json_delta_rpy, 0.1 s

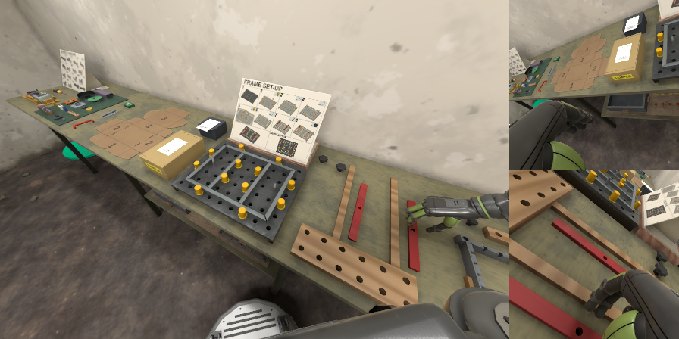R 265 -600 865, -1 2 -100, 67 74 1, 35, tips 15 22 125, 24 72 125, 6 72 125, -10 40 66, -21 39 60. L 301 430 1179, 0 0 -100, -100 0 0, 96, tips 15 12 123, 21 -106 124, 4 -106 125, -13 -107 122, -28 -104 102. Base. Head -10 45. Camera 99 -15 1390, 70 -12 -71, -18 -98 0

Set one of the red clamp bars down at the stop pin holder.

{"right": {"position": {"x": 0.4, "y": -0.7, "z": -3.8}}}
